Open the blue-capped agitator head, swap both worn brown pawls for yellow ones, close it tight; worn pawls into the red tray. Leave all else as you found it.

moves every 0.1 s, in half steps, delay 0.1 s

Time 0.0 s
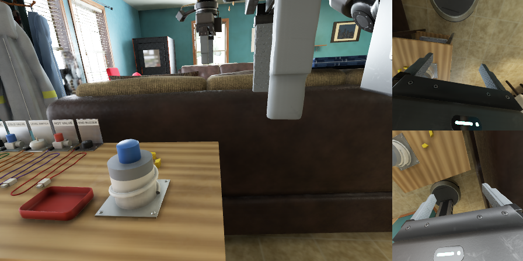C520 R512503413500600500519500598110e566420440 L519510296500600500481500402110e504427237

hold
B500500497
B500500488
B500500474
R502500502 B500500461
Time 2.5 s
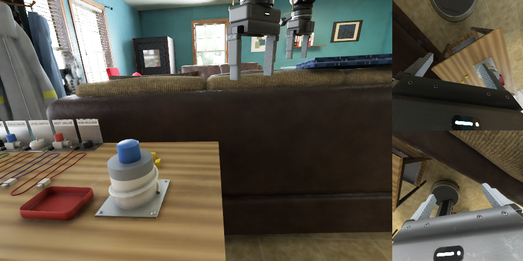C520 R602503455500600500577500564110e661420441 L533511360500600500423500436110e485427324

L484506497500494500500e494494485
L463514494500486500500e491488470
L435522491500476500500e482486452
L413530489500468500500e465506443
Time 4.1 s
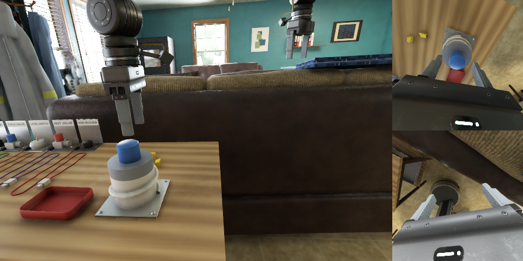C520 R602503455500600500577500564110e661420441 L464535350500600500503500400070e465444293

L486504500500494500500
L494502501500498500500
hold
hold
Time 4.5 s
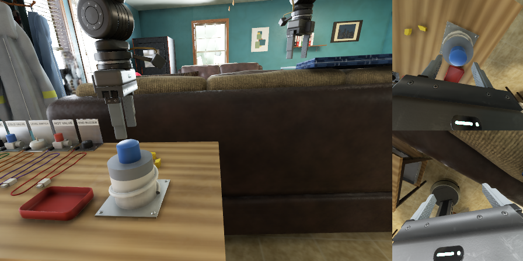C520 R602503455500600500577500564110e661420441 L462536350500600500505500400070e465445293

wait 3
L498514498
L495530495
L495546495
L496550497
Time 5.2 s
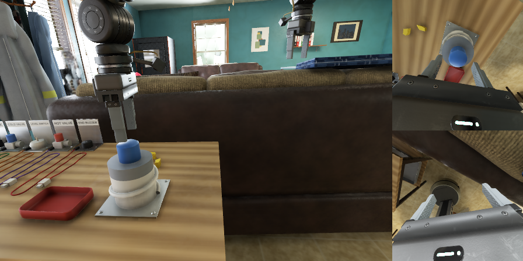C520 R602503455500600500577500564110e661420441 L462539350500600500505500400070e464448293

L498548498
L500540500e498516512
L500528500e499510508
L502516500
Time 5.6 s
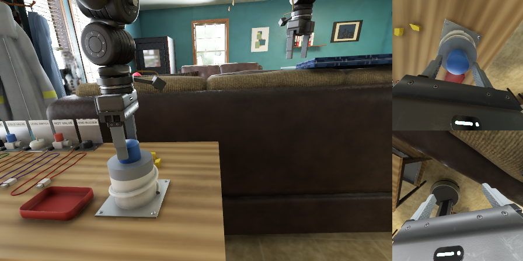C520 R602503455500600500577500564110e661420441 L462548350500600500505500400070e463452295

L502508500
hold
L500500500
L500500500500500500460
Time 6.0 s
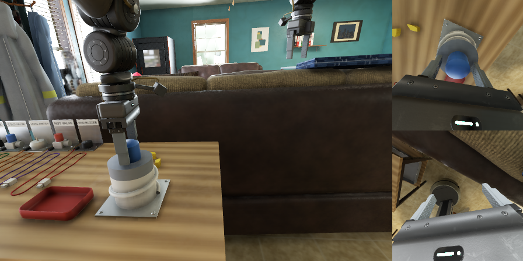C520 R602503455500600500577500564110e661420441 L462550350500600500505500400070e463453295

L500500500500500500460
L500500500500500500460
L500500500500500500460
L500500500500500500460
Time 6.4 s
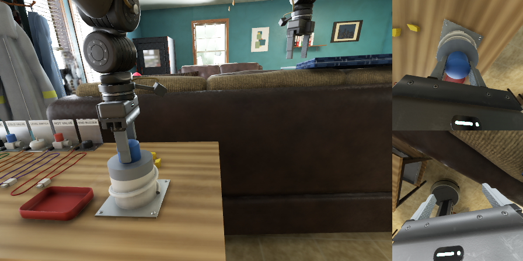C520 R602503455500600500577500564110e661420441 L462550350500600500505500400048e463453295

L500500500500500500490
L500500500500500500490
L500500500500500500490
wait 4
L500496500
L500492500
L500486500
L500480500
L500474500
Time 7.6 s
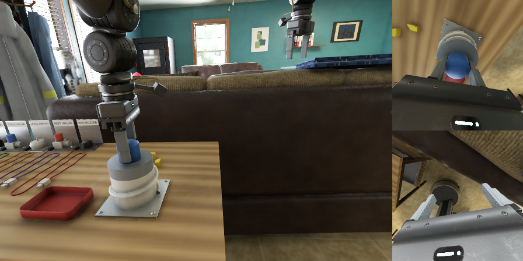C520 R602503456500600500577500564110e661420441 L462549350500600500505500400047e463452294

L502478498
L502470498
L507460497
L529458485500498500500
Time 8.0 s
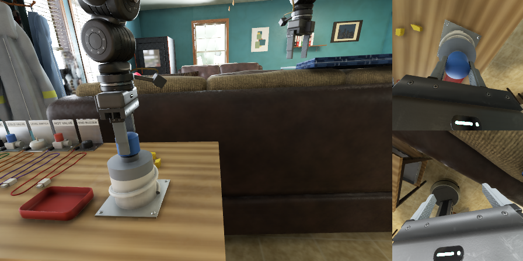C520 R602503456500600500577500564110e661420441 L462543350500600500505500400047e464448293

L560470470500496500500
L584498458500492500500
L596528451500490500500
L591562453498490498500e492528501
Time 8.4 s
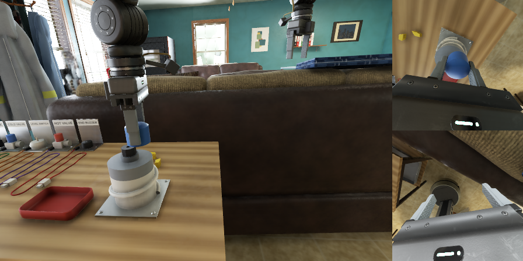C520 R602502455500600500577500564110e661420441 L474540343499600500509500400047e463448288

L582584459498490498500e491544519
L571596465500490498500
L562600470500492500500e486586524
L546594477500494500500
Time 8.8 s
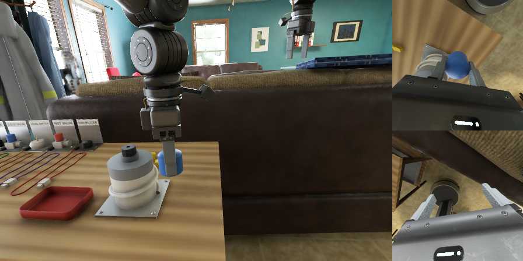C520 R602503456500600500577500564110e661420441 L490556336500600500516500401047e461460292

L529584483500496500500
L514568492
L505554497
L500538500
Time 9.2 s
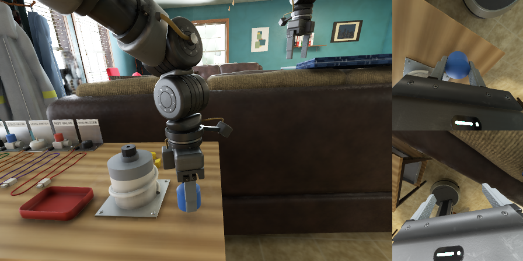C520 R602503455500600500577500564110e661420441 L496572333500600500518500402047e460472296

L500524500502500500522
L500512500
hold
hold
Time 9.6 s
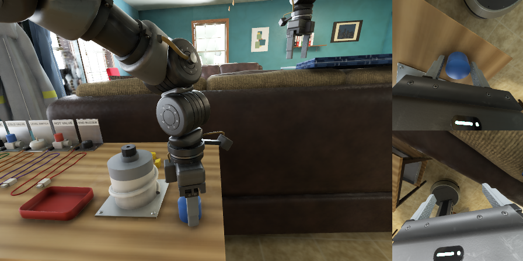C520 R602503455500600500577500564110e661420441 L496577333500600500518500402069e460475295

hold
hold
L500482500
L500460500
L498430502
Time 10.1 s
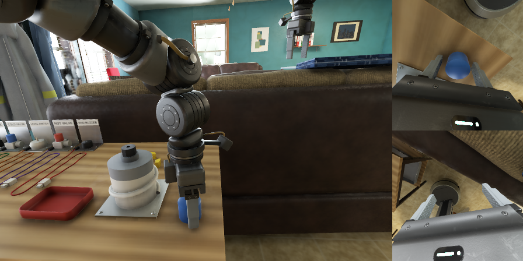C520 R602503455500600500577500564110e661420441 L496575333500600500518500402069e460472295

L491410505500498500476
L473394514498496500500e503418472
L454390523498492500500e509414471
L435394534498490500500
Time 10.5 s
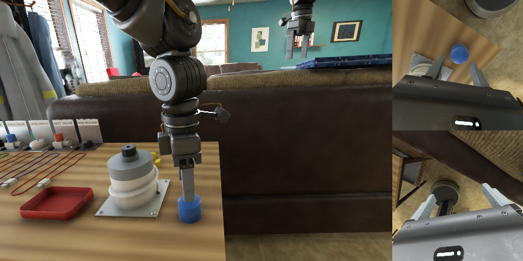C520 R602503455500600500577500564110e661420441 L492557335500600500520500402047e461458290

L422406542500488500500
L407436547500490500500
L398466550500490500500
L403492548500492500500
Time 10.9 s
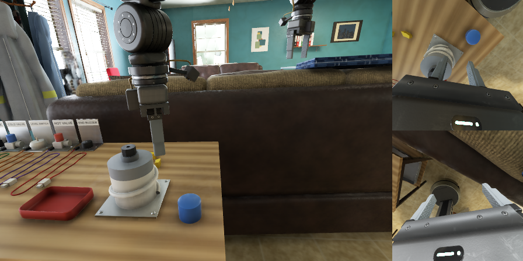C520 R602502455500600500577500564110e661420441 L476540343500600500527500404045e463450288

L420512539500492500500
L451530524e500512526
L478538510
L494536501
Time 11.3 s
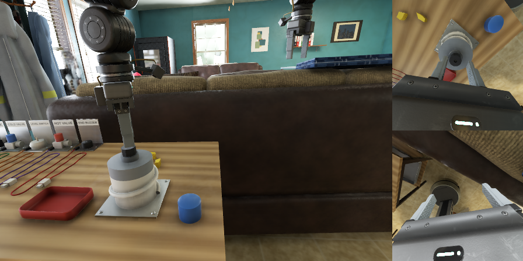C520 R602503456500600500577500564110e661420441 L462543350501600500532500405045e463452293

L500528500500500502460
L502516500500500502460
L500506500500500502460
L500500500500500500460
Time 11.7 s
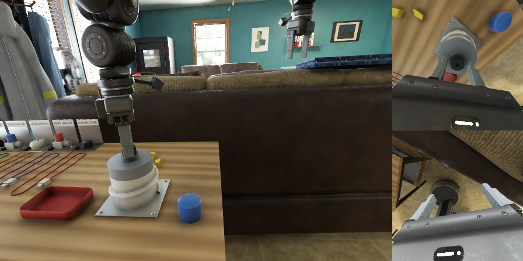C520 R602503455500600500577500564110e661420441 L462548350500600500532500405036e462454294

L500500500500500500471
hold
hold
hold
L500500500500464500500
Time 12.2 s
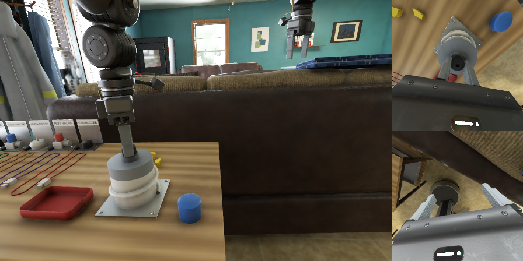C520 R602503455500600500577500564110e661420441 L462548350500600500532500405028e462454294

L500498500500426500500
L500498500500394500500
L500498500502380500500
L500498500502372500500e498510498
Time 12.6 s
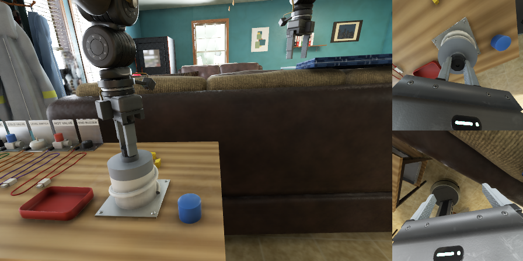C520 R602503455500600500577500564110e661420441 L462548350500600500582500442028e462457293

L500500500502370500500e501492496
L500498500502370500500
L500498500502370500500
L500498500502370500500e500500498
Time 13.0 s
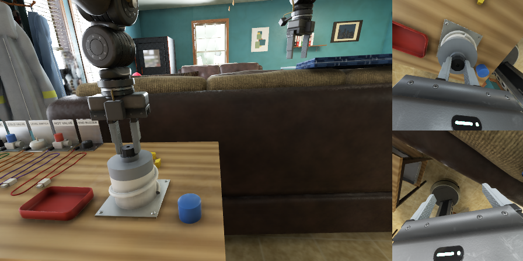C520 R602503456500600500577500564110e661420441 L462548350500600500596500527028e461458293

L500498500502370500500e502492500
L500498500500368500500
L500498500500370500500
L500498500500368500500e500494498
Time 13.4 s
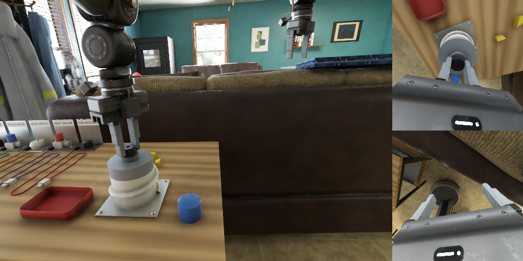C520 R602503456500600500577500564110e661420441 L462548350500600500539500592028e461458293

L500498500500370502500
L500498500500370502500e500498500
L500498500500370500500e500498498
L500498500500370500500e502494502
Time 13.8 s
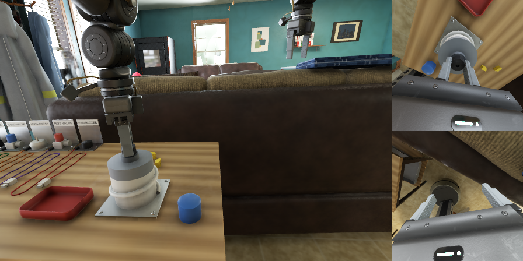C520 R602503455500600500577500564110e661420441 L462548350500600500452500588028e461457293

L500498500500370502500
L500498500500370500500e500506502
L500498500500368500500e502492502
L500498500500370500500
